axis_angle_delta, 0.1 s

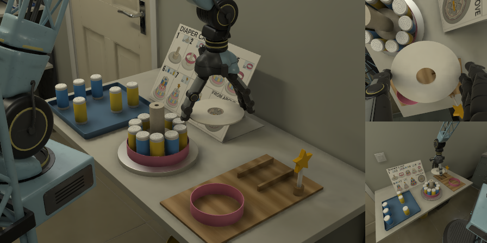R 605 -166 195, 1 -1 -100, 81 -59 1, 152, tips 0 -89 177, 30 95 176, 0 87 179, -30 94 176. Base. Camera -499 -827 839, 72 51 -47, 57 -82 0

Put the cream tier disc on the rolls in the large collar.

position: -1.0 4.8 1.9; rotation: 0.04 0.08 1.00 5.5; gripper: 13.8; thumb: 0.0 0.8 0.3; index: 0.0 -0.1 0.0; middle: 0.0 -1.4 0.4; ring: 0.0 0.0 0.0
base: 0.0 0.0 0.0
